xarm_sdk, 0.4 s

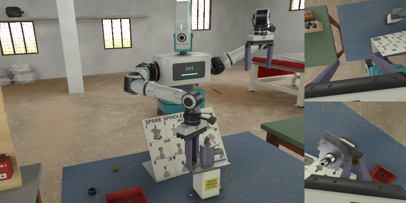R 587 -221 174, 0 0 -100, 37 -93 0, 24. L 342 300 477, 0 0 -100, 0 -100 0, 128. Base. Camera 1348 -641 689, -91 31 -29, 33 94 -4
right.set_servo_cartesian([586.6, -220.5, 174.2, 180.0, -0.2, 21.9])
right.set_gripper_position(161)
left.set_servo_cartesian([341.9, 300.5, 477.5, 180.0, 0.0, 0.0])
left.set_gripper_position(850)
base.move(0.0, 0.0, 0.0)

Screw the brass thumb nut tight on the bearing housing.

right.set_servo_cartesian([584.9, -221.6, 174.3, 180.1, -0.2, -33.6])
right.set_gripper_position(0)
left.set_servo_cartesian([341.9, 300.3, 477.3, 180.0, 0.0, 0.0])
base.move(-0.2, 0.0, 0.0)
